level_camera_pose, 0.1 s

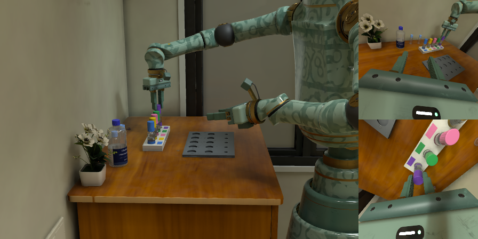R -96 406 1797, 1 100 0, -71 1 -71, 24. L 106 329 1325, -76 20 62, 63 0 77, 52. Base. Camera 520, -1 25 97, 100 2 0
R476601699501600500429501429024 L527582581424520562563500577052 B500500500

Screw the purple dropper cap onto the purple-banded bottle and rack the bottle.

R476602699501600500429501429014
